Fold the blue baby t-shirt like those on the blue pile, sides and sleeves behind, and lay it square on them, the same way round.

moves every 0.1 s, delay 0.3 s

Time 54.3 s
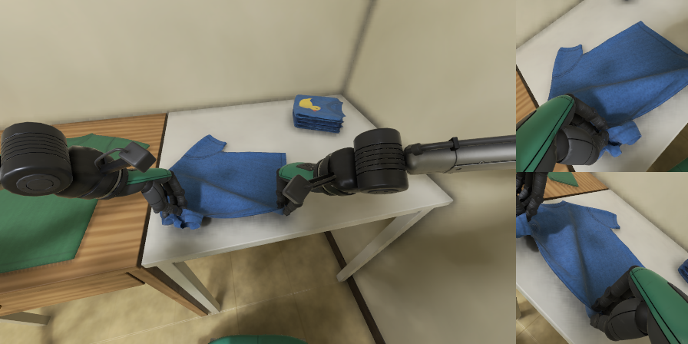C548 R517590307489599487454507588000t515538625i522550626m505547625r488547622l473549610e612514268 L462588300522594472486475404000t518446619i522436627m504448624r488450622l472448609e377543241 E500534

R500506491492500494500 L501505486492505504500
R499507491492500495500 L501506487492504504500
R499504494495500497500 L501504492495502503500
L500501497498501501500
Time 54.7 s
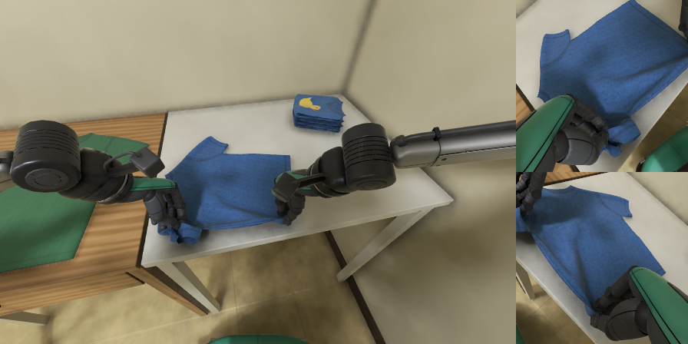C548 R518593302498596474455523586000t515538625i522550626m505547625r488547622l473549610e608512272 L462591293513590458481461410000t518446619i522436627m504448624r488450622l472448609e378544245 E500534

hold
L500499500
hold
L501498502
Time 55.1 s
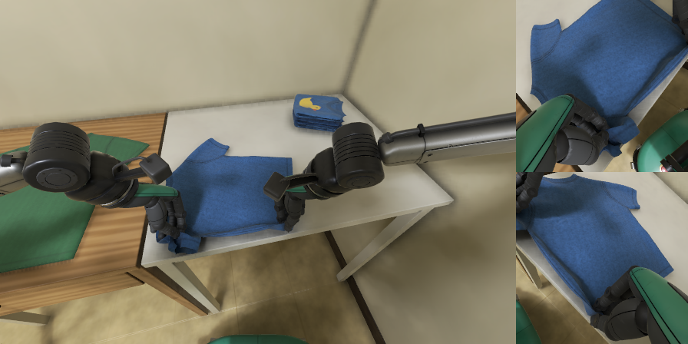C548 R518594301500596471455526585000t515538625i522550626m505547625r488547622l473549610e607512273 L462591292511589455481458411000t518446619i522436627m504448624r488450622l472448609e379545246 E500534

R501499501500501500500 L501493504502500500500
R501497502500503500500 L501488506503500500500
R501496503500503500500 L501486506503500501500
R501497503500503500500 L502487506503500501500
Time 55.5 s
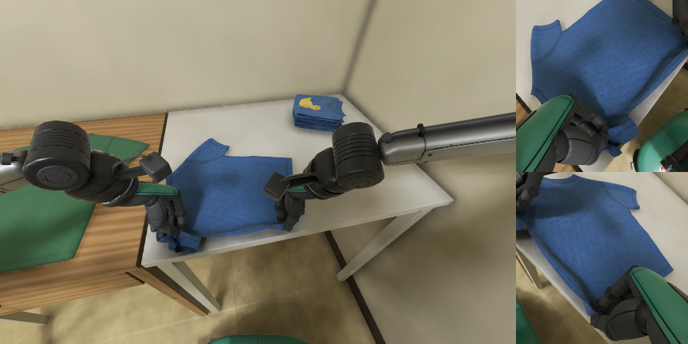C548 R518594301500596471455526586000t515538625i522550626m505547625r488547622l473549610e607512273 L462590293511589456481459411000t518446619i522436627m504448624r488450622l472448609e379545247 E500534

R501497503500503500500 L502487507503500500500
R501497503500503500500 L502487507503499500500
R500496502500503500500 L501487507503499500500
R500497503500503500500 L501489509503500501500
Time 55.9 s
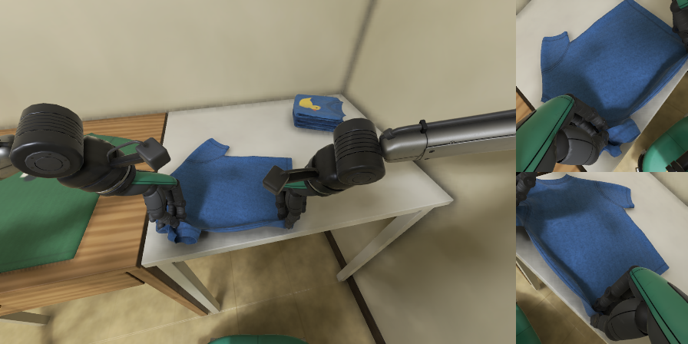C548 R518592302498596471459526588000t515538625i522550626m505547625r488547622l473549610e607512273 L462585296511591460481463409000t518446619i522436627m504448624r488450622l472448609e380545249 E500534

R501498505500503500500 L502491513502500501500
R501498506500503500500 L502494517
R501498506500503500500 L502496518500499501500
R501498507500503500500 L502496518
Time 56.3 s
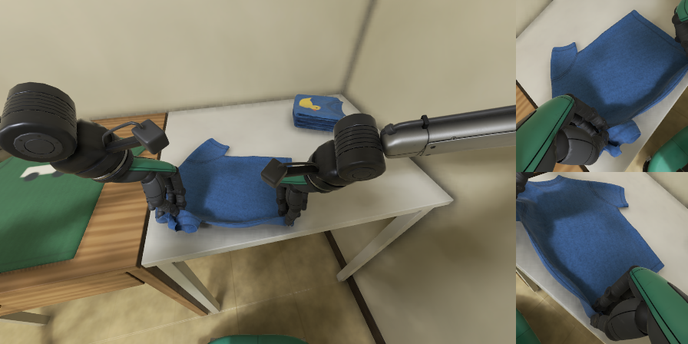C548 R518591304497596471464526590000t515538625i522550626m505547625r488547622l473549610e607511273 L463580301510593464482466408000t518446619i522436627m504448624r488450622l472448609e381545252 E500534

R501499507500503500500 L502496517500499501500
R501499506500503500500 L502496517500499501500
R501499506500503500500 L502496518501499502500
R501499506500503500500 L502498518
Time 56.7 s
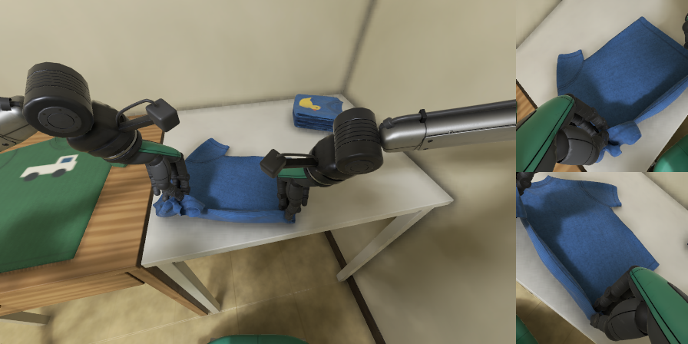C548 R519591307495596471467526591000t515538625i522550626m505547625r488547622l473549610e606511273 L464579307510593464484466408000t518446619i522436627m504448624r488450622l472448609e384547258 E500534

R501501506500503500500 L501502516
R500502505501503500500 L501506515500499502500
R500502505501503500500 L501507514
R501502505500503500500 L501507514501499502500
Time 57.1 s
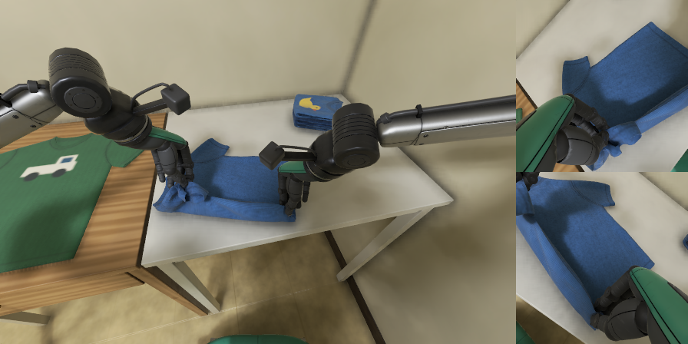C548 R519591309494596471471526592000t515538625i522550626m505547625r488547622l473549610e606511274 L464578314508593464485466407000t518446619i522436627m504448624r488450622l472448609e388548263 E500534

R501502505500503500500 L500507515
R501502505500503500500 L501507515501500502500
R501502505500503500500e495496502 L501507515
R501502505e495496502 L501508513500499502500
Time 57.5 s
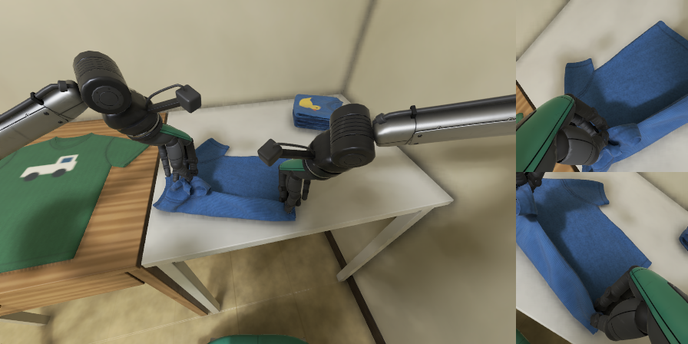C548 R519592311493596472475526593000t515538625i522550626m505547625r488547622l473549610e605512274 L465581321506593465487466407000t518446619i522436627m504448624r488450622l472448609e391550267 E500534

R500502504500501500500e497499502 L501510511500499501500
R500504503e499502502 L501512509
R500504503e497503503 L500513509
R500504504e500503502 L500513509
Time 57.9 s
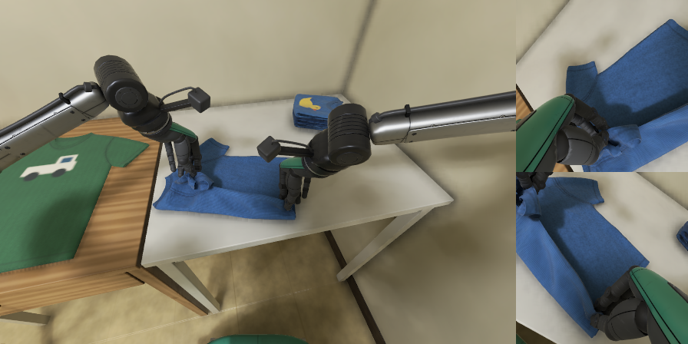C548 R519593314492596472478526594000t515538625i522550626m505547625r488547622l473549610e604511275 L465586327504594465488466407000t518446619i522436627m504448624r488450622l472448609e394551270 E500534

R500503504 L500512509
R500503503 L500510507
L500506503
R500500500
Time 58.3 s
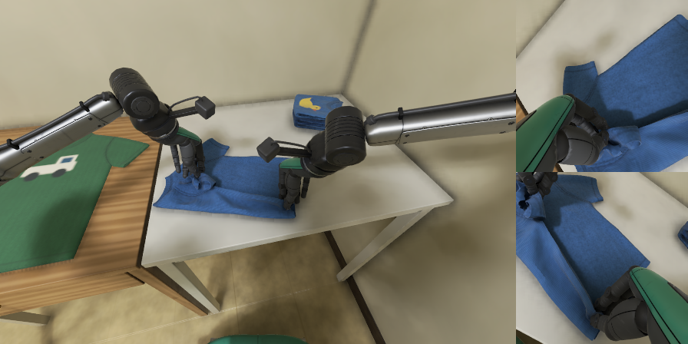C548 R519595315492596472478526594000t515538625i522550626m505547625r488547622l473549610e603513276 L465591330504594465489466407000t518446619i522436627m504448624r488450622l472448609e395553271 E500534

hold
hold
hold
R500499499 L500495492
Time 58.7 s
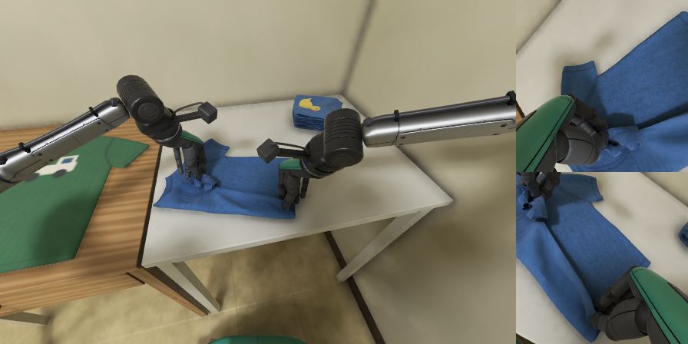C548 R519595316492596472478526594000t515538625i522550626m505547625r488547622l473549610e603513276 L465592331504594465488466407000t518446619i522436627m504448624r488450622l472448609e396554271 E500534

R500498499 L499491485
R500497498 L498489480
L498489480
R500498498 L499489480
L499489481
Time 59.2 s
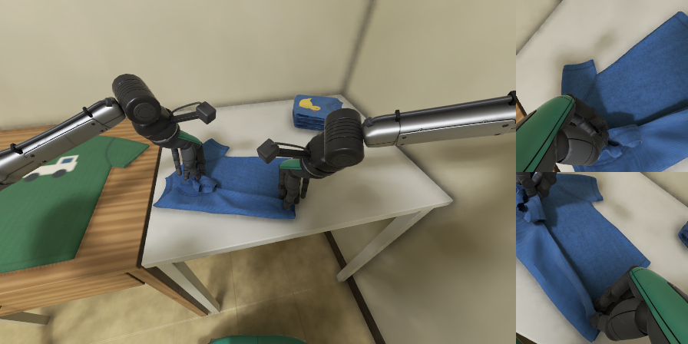C548 R519595315492596472478526594000t515538625i522550626m505547625r488547622l473549610e604513276 L465590327505594465488466407000t518446619i522436627m504448624r488450622l472448609e393553268 E500534

R500498499 L499493480
L498497478e489493489
R500499498 L498499477
R500499498 L498498478
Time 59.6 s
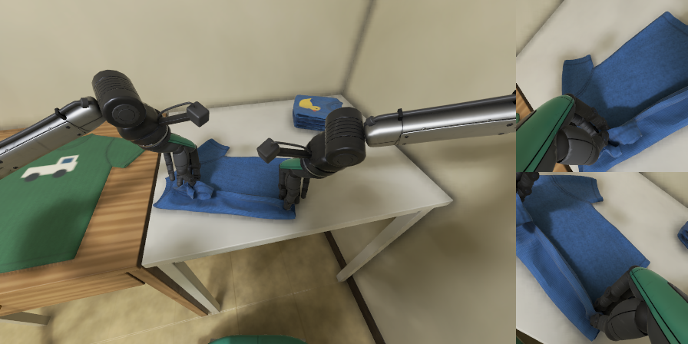C548 R519594315492596472478526594000t515538625i522550626m505547625r488547622l473549610e604512276 L464586319505594466489466407000t518446619i522436627m504448624r488450622l472448609e390551265 E500534

R500498498 L499498478
L499499480
R500500500 L500501493
L500502508
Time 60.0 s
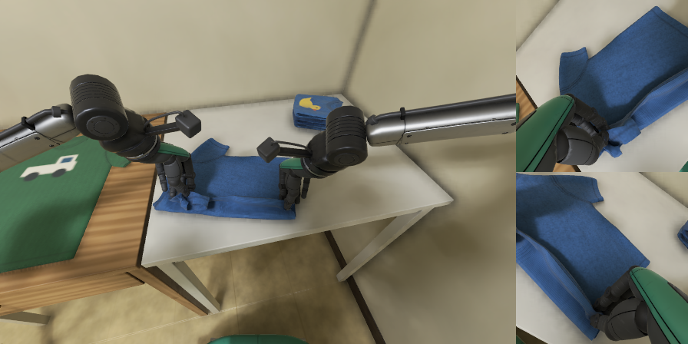C548 R519593314492596472478526594000t515538625i522550626m505547625r488547622l473549610e604512275 L464585310505594465489466407000t518446619i522436627m504448624r488450622l472448609e386549260 E500534

R500501502 L500503516
R500502503 L500503517
L500503516
R500501501 L501503515
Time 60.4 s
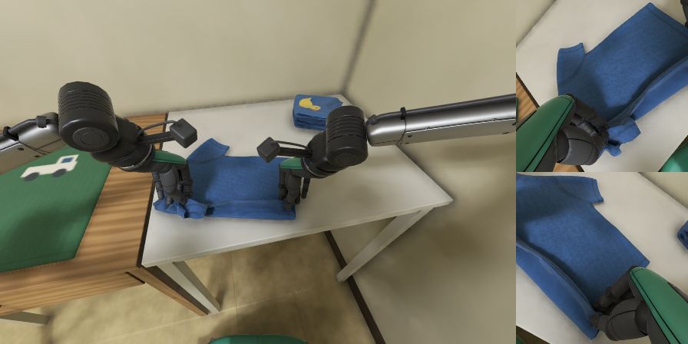C548 R519594314492596472478526594000t515538625i522550626m505547625r488547622l473549610e604512276 L463586310505594465489466407000t518446619i522436627m504448624r488450622l472448609e386549260 E500534

R500501502 L501506514
R501502503 L501509513
R501502503 L500510512
R500502503 L501510512
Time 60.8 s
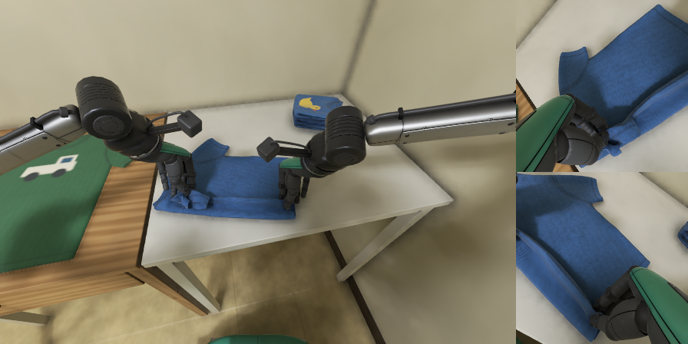C548 R519594315492596472478526594000t515538625i522550626m505547625r488547622l473549610e604513276 L464587315504594465488466407000t518446619i522436627m504448624r488450622l472448609e389551263 E500534

R500502502 L501510512
R500501502 L501510511
L501506507
R500500501 L500502503
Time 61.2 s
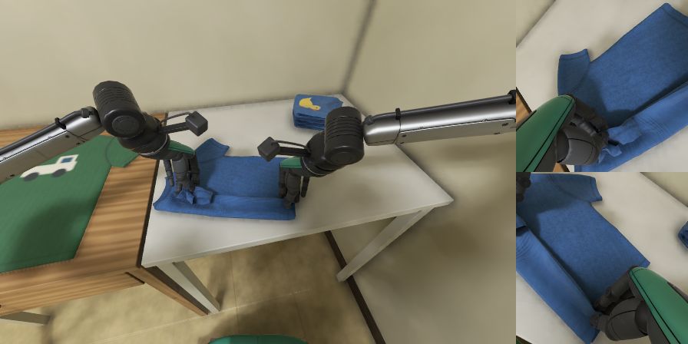C548 R519595316492596472478526594000t515538625i522550626m505547626r488547622l473549610e603513277 L464591321504593465488465407000t518446619i522436627m504448624r488450622l472448609e391553265 E500534

R500500500
hold
L500499499501500500500
R500500501 L499500498505500500500
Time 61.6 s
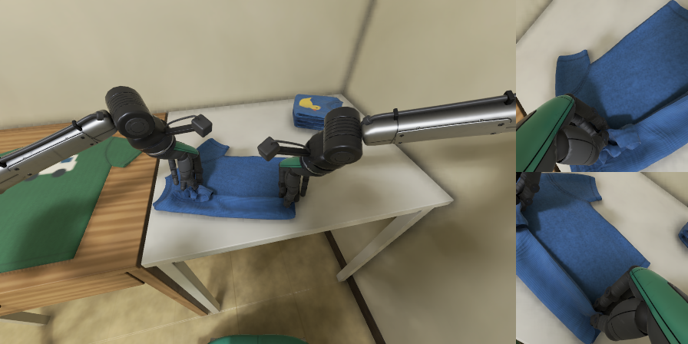C548 R520596317492596472478526594000t515538625i522550626m505547626r488547622l473549610e603513277 L464593323504594465488466407000t518446619i522436627m504448624r488450622l472448609e391553266 E500534

R500500502 L499501497510501501500
R500500503 L498502496512501501500
R500500503 L498503496511501501500t502477485m501507496
L499502498507500500500t501488493i498523491m501502498r499495500l500495501
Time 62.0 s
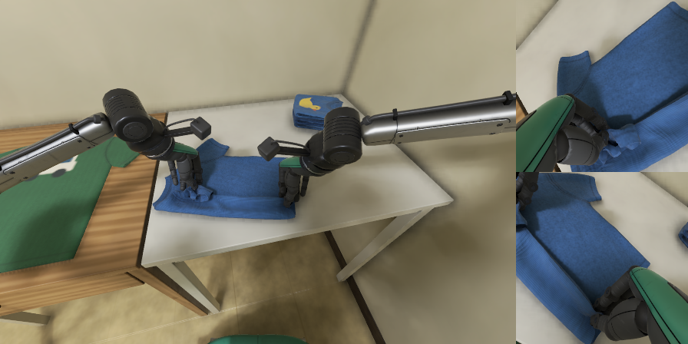C548 R520596317492596472478526594000t515538625i522550626m505547626r488547622l473549610e603514277 L464594323504596472488472405000t518446619i522436627m504448624r488450622l472448609e390553264 E500534

L500500500503500500500t498511502i499507496m500491500r500489500l499488501
Lt497527505i500496498m500485501r500485500l500486500
Lt497531506i500495498m500483502r501490499l501487499
Lt497527504i500492500m500487502r500490500l501491499
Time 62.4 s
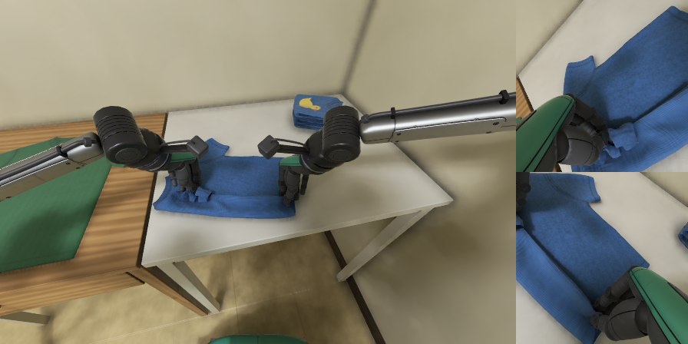C548 R520596318492596472478526594000t515538625i522550626m505547626r488547622l473549610e603514277 L463594323503598482488483402000t518447618i521436627m504447623r487445622l472443610e387553260 E500534

Lt499510501i500496500m500496501r500494500
Lt500501500i500499500
L500500500l500499500
Lm500501500
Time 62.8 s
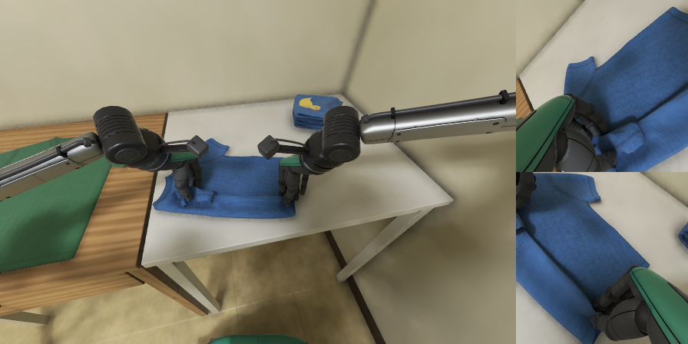C548 R520596318492596472478526594000t515538625i522550626m505547626r488547622l473549610e603514277 L463594323503598482488483402034t515479624i521430625m504429625r488431621l472429609e387553260 E500534

Lt500499500
L500499501
hold
L500499501
hold
L500500501
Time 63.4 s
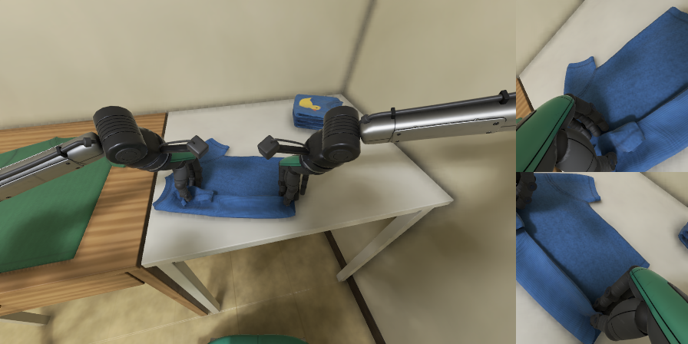C548 R520596318492596472478526594000t515538625i522550626m505547626r488547622l473549610e603514277 L463594323503598482488483402030t515476624i521430625m504431626r488430621l472428609e387553260 E500534

L500499502t500502500i500498500m500498500r500498500l500497500
L500496504
L500492506m500498500r500498500
L500490508
L500489509
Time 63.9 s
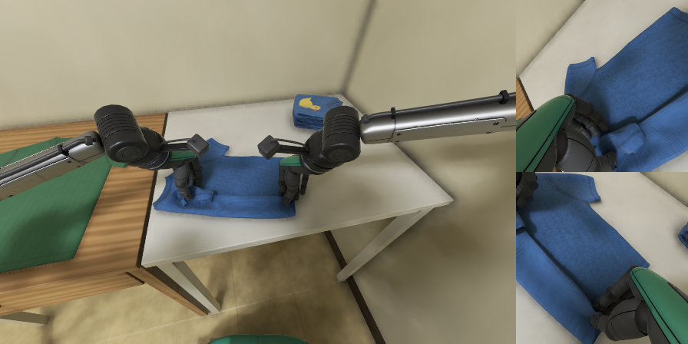C548 R520596318492596472478526594000t515538625i522550626m505547626r488547622l473549610e603514277 L463594324503598482488483402032t515477624i521430625m504430626r488429622l472427609e388553261 E500534

L500490509
L500490510
L499488514503500500500
L498485519505500500500e503494506
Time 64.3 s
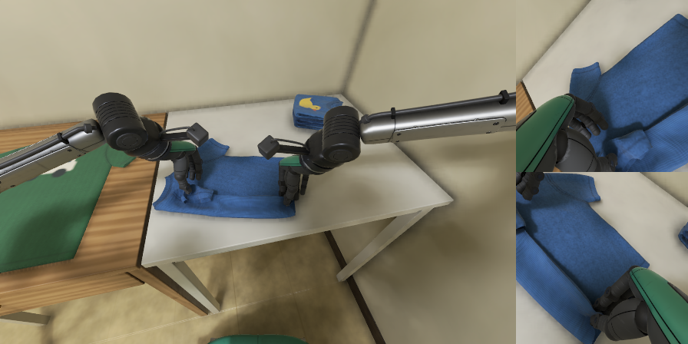C548 R520596318492596472478526594000t515538625i522550626m505547626r488547622l473549610e603514277 L463590328503598482488483402034t515478624i521429625m504428626r488428622l472426609e389552263 E500534

L498485522506500499500e503494507
L499485523506500499500
L499485523506500499500
L499483524507500499500
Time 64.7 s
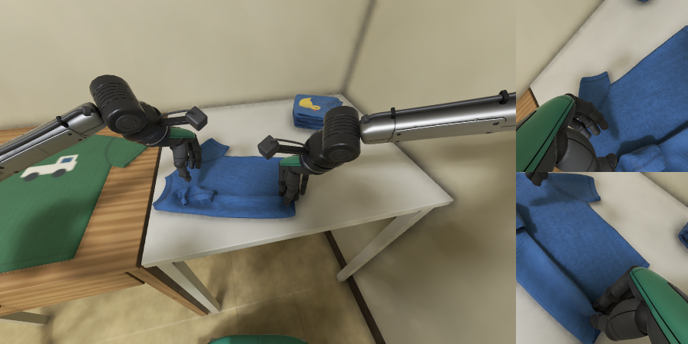C548 R520596318492596472478526594000t515538625i522550626m505547626r488547622l473549610e603514277 L463585334503599486488487402034t515478624i521429625m504428626r488428622l472426609e391551266 E500534

L499485523507500499500
L499486521506500499500
L499490513
L499496505
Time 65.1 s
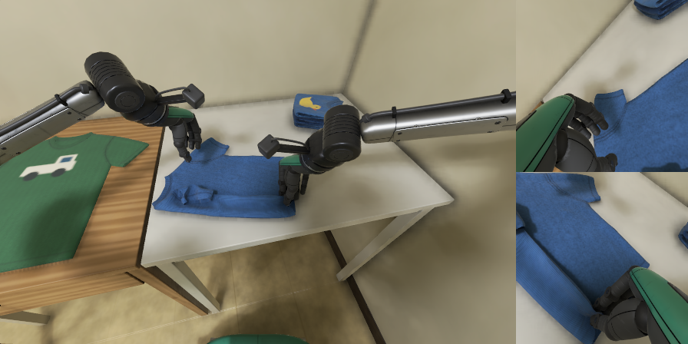C548 R520595318492596472478526594000t515538625i522550626m505547626r488547622l473549610e603514277 L463578344505600495487496401034t515478624i521429625m504428626r488428622l472426609e393550269 E500534

hold
hold
R499500500502500499500e497496501
R499500501504500499500t501514494i499495497m500501498r499505500l498505500e498494500
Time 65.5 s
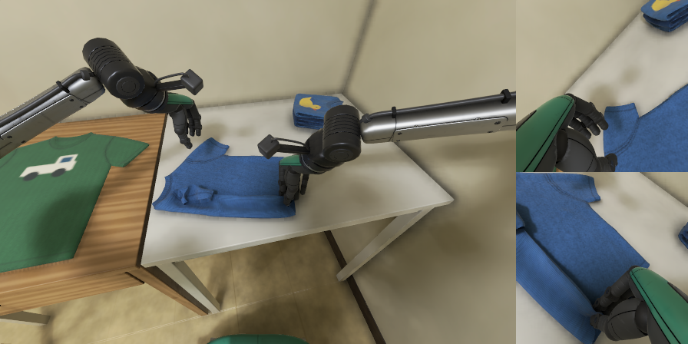C548 R520596318492596472478526594000t515538625i522550626m505547626r488547622l473549610e603514277 L462575349506600499487500401034t515478624i521429625m504428626r488428622l472426609e394549270 E500534

R500499501505500500500t500499498i499509500m499513500r500510500l497516501
R501499501505500500500t500487499i499516500m500516500r500518500l499523501
R500499501505500500500t500484501i499518500m500519501l501516500
R500500501505500500500t500487501i500513500r501509499l502507499
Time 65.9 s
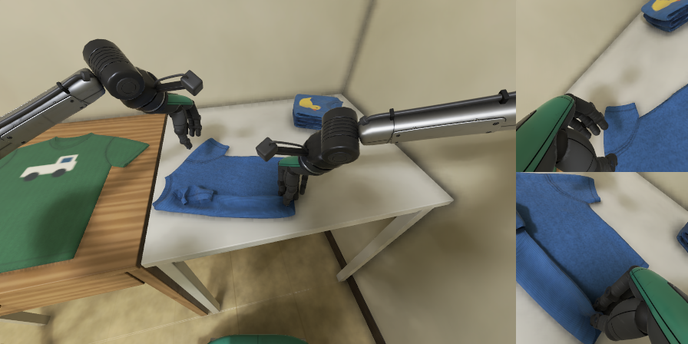C548 R519596319493597475478523595000t515539625i522552626m504549625r487550622l472552610e602512277 L462576349506600499487500401034t515478624i521429625m504428626r488428622l472426609e394550270 E500534

R500500501505500500500i500505500r500507500l501502499
R500500501505500499500t500499500
R500500501506500499500
R500499501505500500500t500499500i500501500m500501500r500502500l500502500
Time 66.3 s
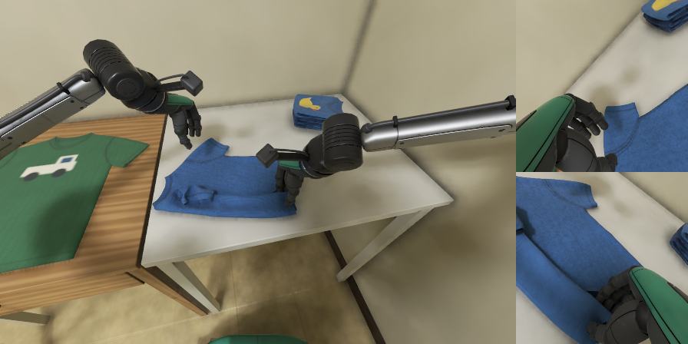C548 R519596319493598483478515596030t515524624i521570626m504569626r488567621l472571610e603513276 L462576349506600499487500401034t515478624i521429625m504428626r488428622l472426609e394550270 E500534

R500496502503500500500t500498500i500502500m500502500r500503500l500503500
R501492504r500502500
R501490505
R501489505
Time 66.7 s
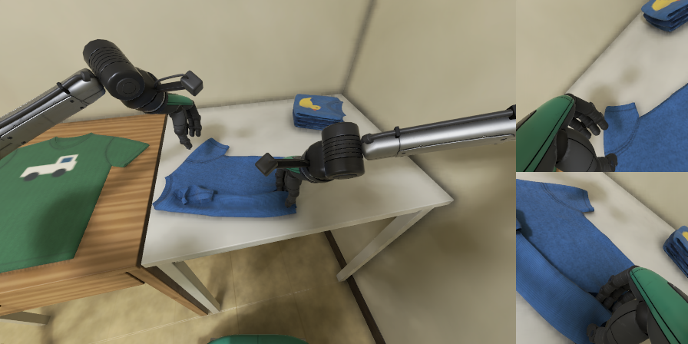C548 R519595320493599489478509597031t515524624i521570626m504570626r487571622l472573610e603513276 L462576349506600499487500401034t515478624i521429625m504428626r488428622l472426609e394550270 E500534

R501489504
R501489506
R501488511501500499500
R501487517503500498500e495492501
